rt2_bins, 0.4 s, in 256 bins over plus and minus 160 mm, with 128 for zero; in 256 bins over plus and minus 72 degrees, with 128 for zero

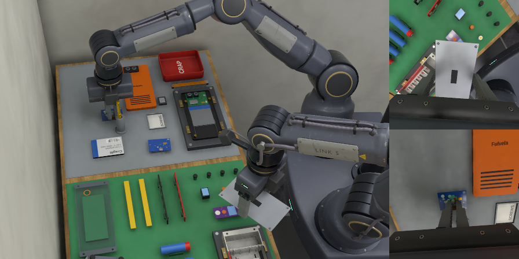R 634 -173 16, -1 0 -100, -99 -16 1, 8. L 311 178 121, 0 0 -100, -68 -73 0, 75. Base. Camera 512 827 1069, -7 -67 -74, -100 5 4

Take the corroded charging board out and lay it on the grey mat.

0 128 128 126 128 128 128 212 128 128 128 128 128 128 105 128 128 128
